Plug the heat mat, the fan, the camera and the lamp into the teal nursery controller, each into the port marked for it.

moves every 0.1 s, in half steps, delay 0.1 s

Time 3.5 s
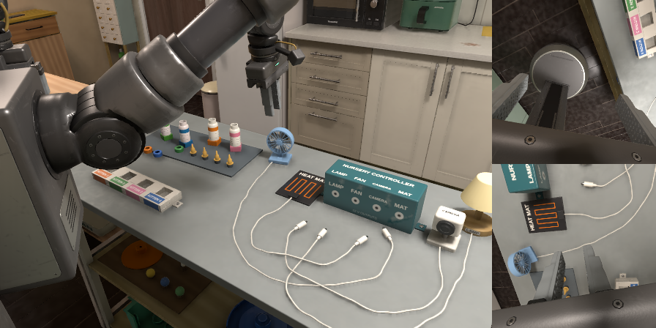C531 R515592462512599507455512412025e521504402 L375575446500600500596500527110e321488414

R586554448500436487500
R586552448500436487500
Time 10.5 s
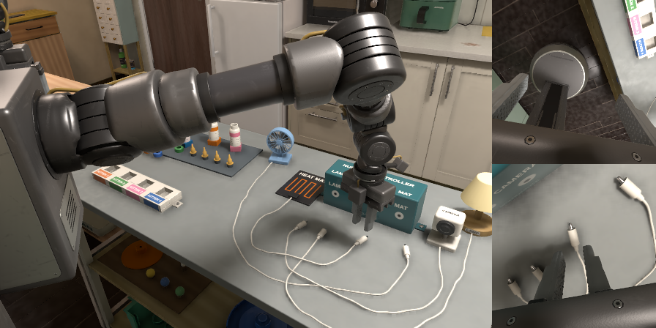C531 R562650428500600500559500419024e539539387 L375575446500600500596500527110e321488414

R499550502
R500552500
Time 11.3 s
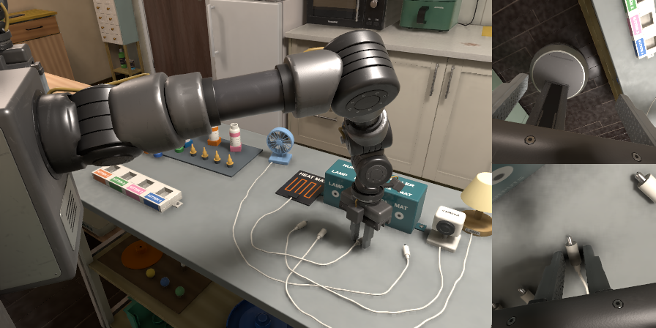C531 R562663428500600500559500419024e540546393 L375575446500600500596500527110e321488414

hold
hold
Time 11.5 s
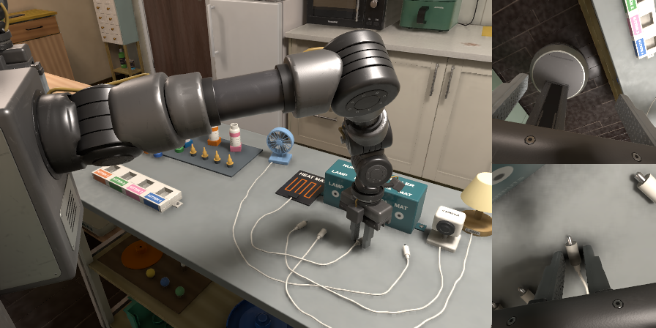C531 R562663428500600500559500419024e540546393 L375575446500600500596500527110e321488414

hold
hold
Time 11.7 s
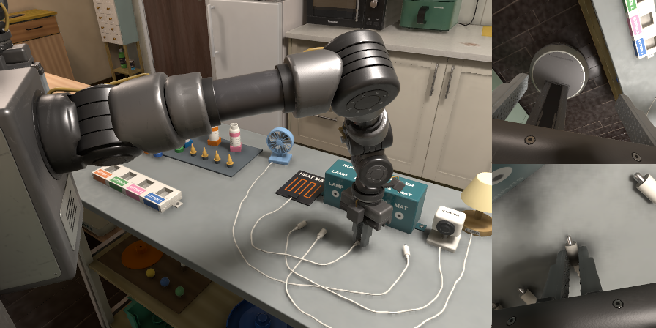C531 R562663428500600500559500419013e540546393 L375575446500600500596500527110e321488414

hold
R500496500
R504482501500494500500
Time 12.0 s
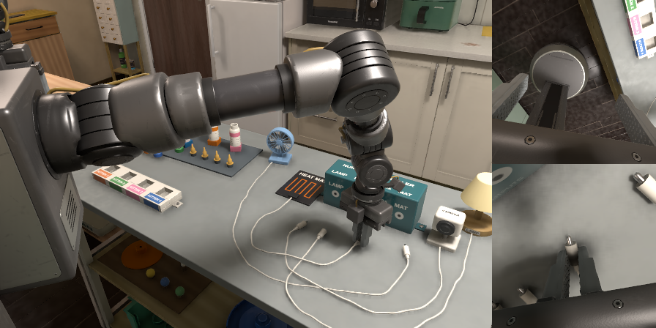C531 R562663428500600500559500419012e540546393 L375575446500600500596500527110e321488414

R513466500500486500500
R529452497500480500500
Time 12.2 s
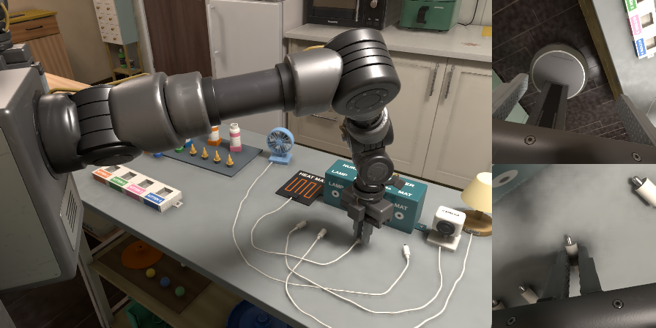C531 R563661429500600500561500421012e540545392 L375575446500600500596500527110e321488414

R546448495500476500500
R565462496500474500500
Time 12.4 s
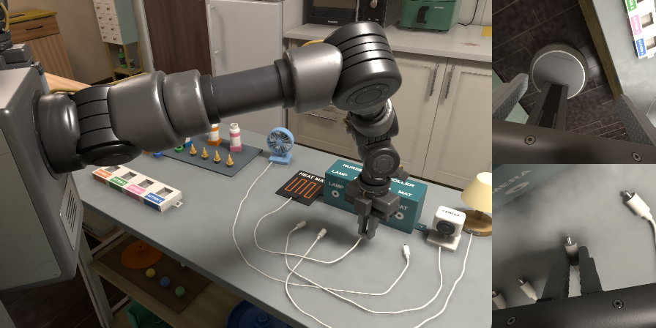C531 R566656428500600500567500426013e539543391 L375575446500600500596500527110e321488414

R573486496500474500500
R561502509500478500500
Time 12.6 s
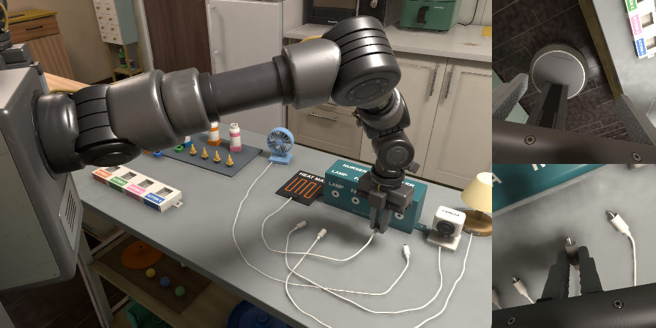C531 R573652428500600500574500432013e539541392 L375575446500600500596500527110e321488414

R541504517500484500500
R518502515
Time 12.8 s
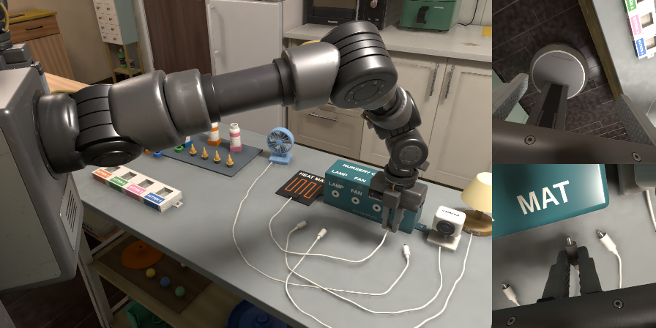C531 R579653429499600500578501438012e539543396 L375575446500600500596500527110e321488414

R504500506501496498500
hold
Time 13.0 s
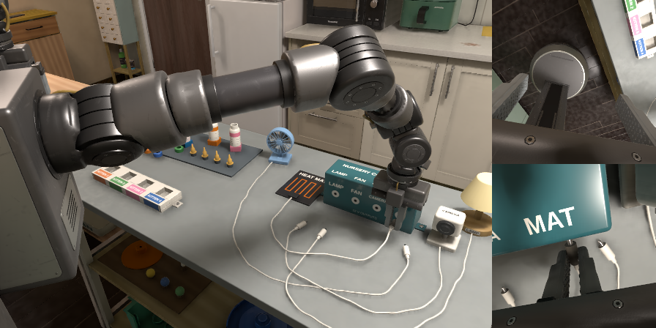C531 R581653430499600500580501440012e539545398 L375575446500600500596500527110e321488414

R499498497
hold
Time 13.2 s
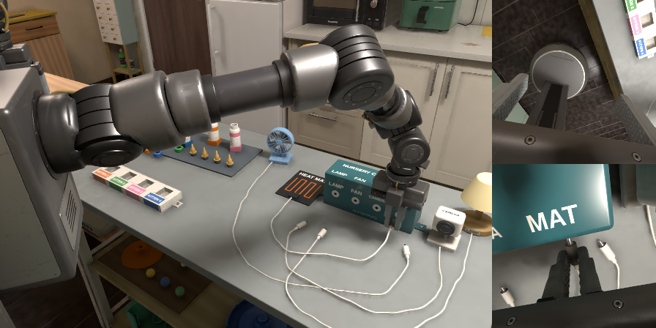C531 R580653430500600500580500440012e539545398 L375575446500600500596500527110e321488414

hold
R507498509497500501500
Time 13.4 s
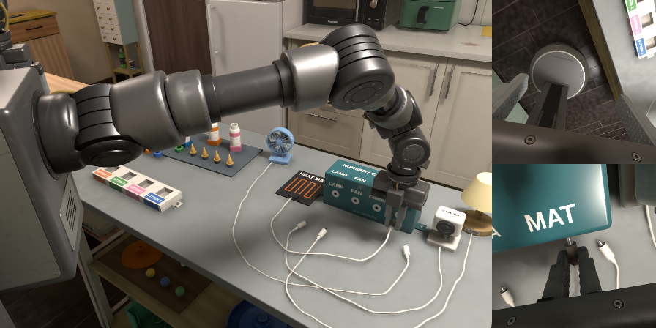C531 R581653430500600500580500440012e539545398 L375575446500600500596500527110e321488414

R514498515495500502500
R514498520
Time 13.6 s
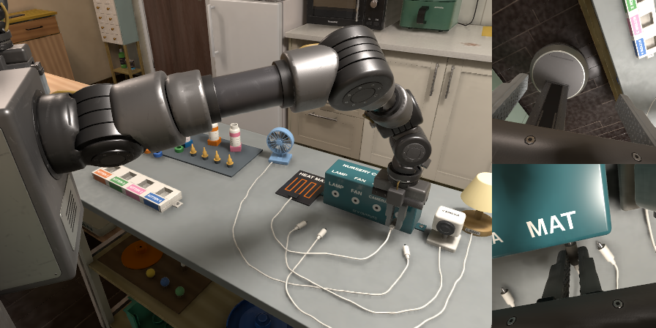C531 R582653431499600499580500440012e539546399 L375575446500600500596500527110e321488414

R512500519
R513500517
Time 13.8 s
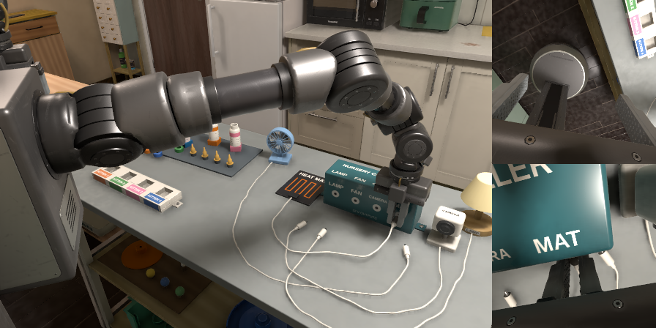C531 R583653433499600498580500440012e539548402 L375575446500600500596500527110e321488414

R513500517500500500500
R514498520
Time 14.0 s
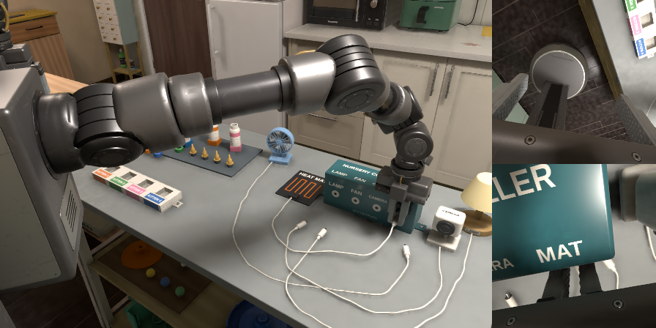C531 R584653434498600497580500440012e538550404 L375575446500600500596500527110e321488414

R513498517
hold
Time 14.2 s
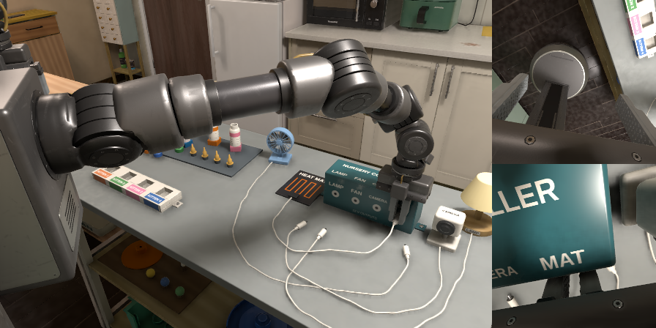C531 R585653435497600496580500440012e538553407 L375575446500600500596500527110e321488414

hold
R505498504
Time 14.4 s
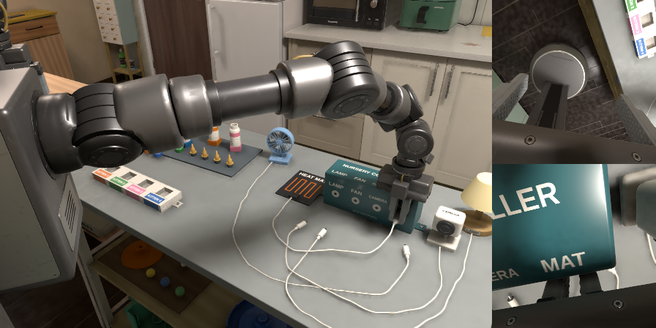C531 R585653435497600496580500440012e538553408 L375575446500600500596500527110e321488414

R503500499
R501500498
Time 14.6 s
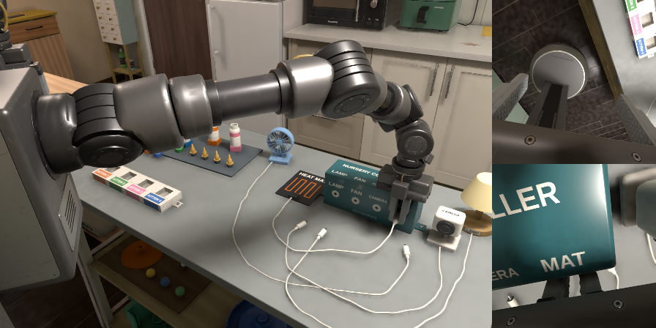C531 R585653435498600497580500440012e538553407 L375575446500600500596500527110e321488414

hold
hold
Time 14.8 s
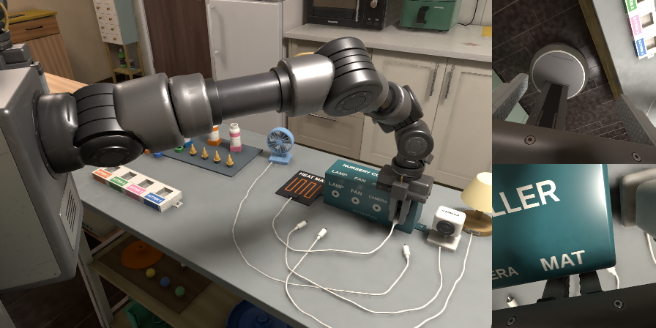C531 R585653435498600497580500440012e538552406 L375575446500600500596500527110e321488414

R500498500500500500512
hold
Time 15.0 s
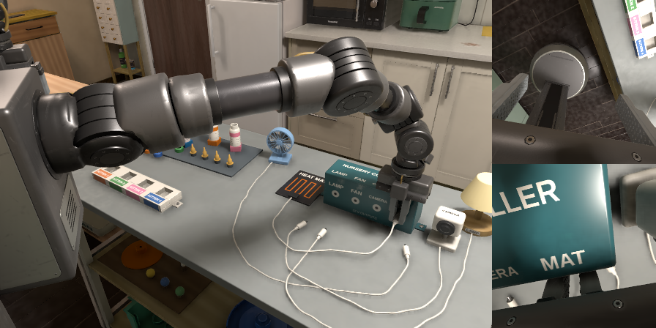C531 R585653435498600497580500440012e538551406 L375575446500600500596500527110e321488414

hold
hold
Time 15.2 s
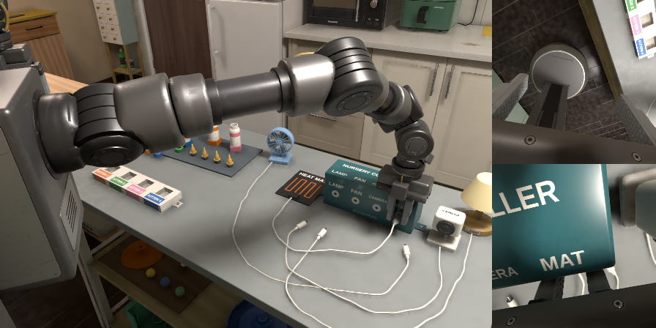C531 R585653435498600497580500440024e538551406 L375575446500600500596500527110e321488414

R498498499
R497484497502492501500
R495470490503482499500
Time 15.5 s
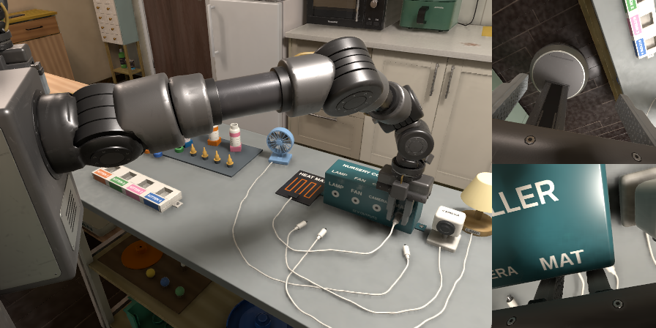C531 R585653435498600497580500440024e538551406 L375575446500600500596500527110e321488414

R497468473503472499500e503462461
R499476455503466499500
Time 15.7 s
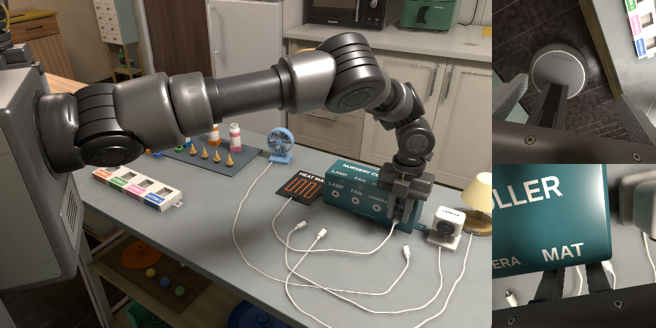C531 R584650434499600498583500445024e538548404 L375575446500600500596500527110e321488414

R503494437502462501500
R506510430500464500500
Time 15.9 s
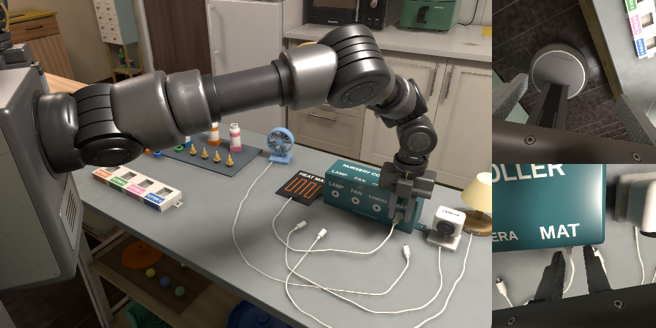C531 R584648430499600499589500455024e539545399 L375575446500600500596500527110e321488414

R506516441502468501500
R507510458503476499500
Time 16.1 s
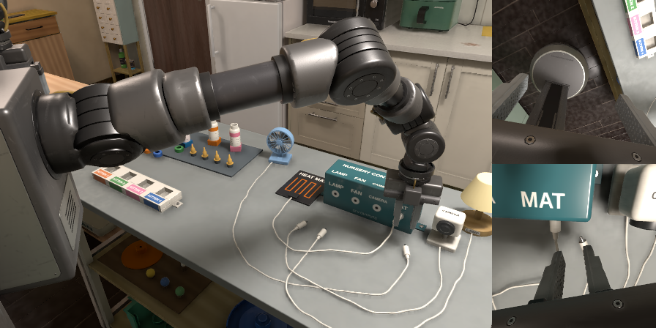C531 R585648423499600499594500467024e539542396 L375575446500600500596500527110e321488414

R504504478501486498500
R501500492
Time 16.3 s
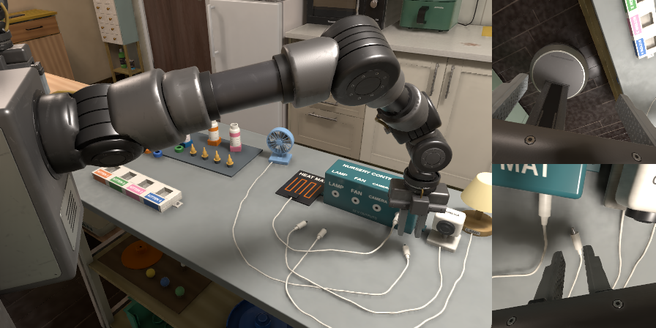C531 R586650419500600500597500476024e539541393 L375575446500600500596500527110e321488414

hold
hold
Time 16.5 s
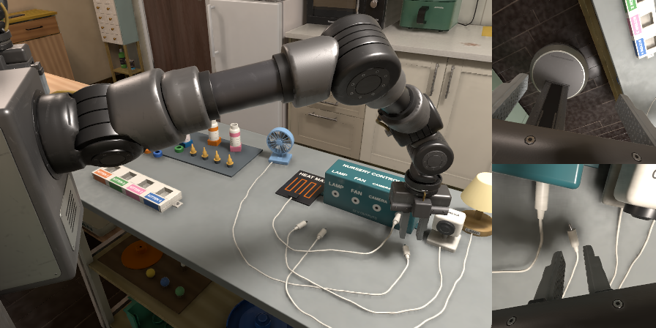C531 R586650417500600500598500478024e539541393 L375575446500600500596500527110e321488414

R500518500
R501534498
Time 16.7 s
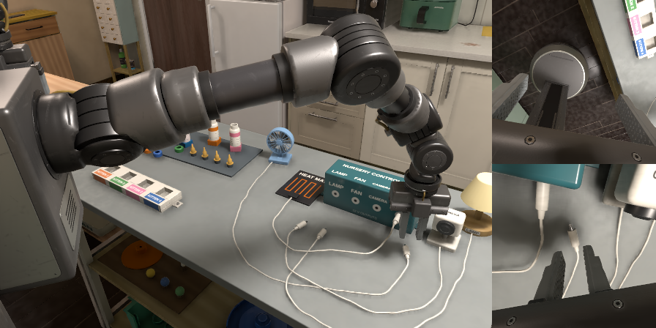C531 R586650417500600500598499478024e539541393 L375575446500600500596500527110e321488414

R498550499
R500554500502498501500
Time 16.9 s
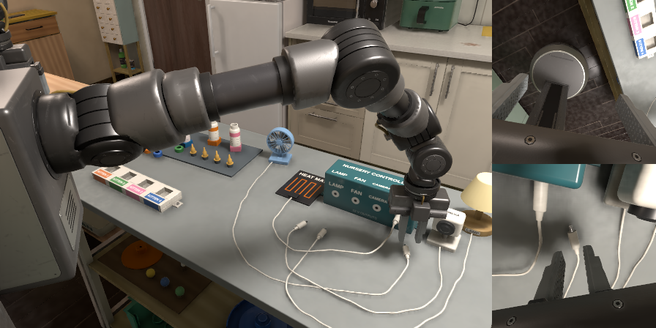C531 R586653417500600499598500478024e539543394 L375575446500600500596500527110e321488414

R500546500
R501532498
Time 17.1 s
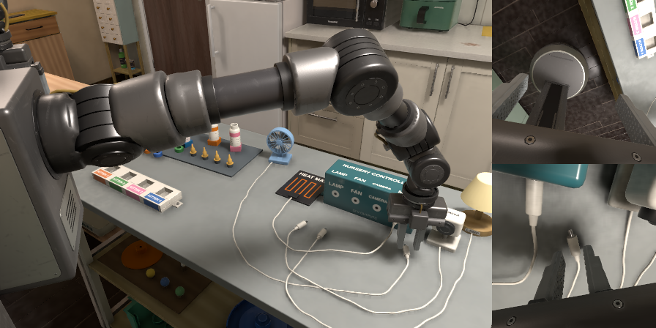C531 R586659417500600500598500479024e539547396 L375575446500600500596500527110e321488414

R499516497
hold
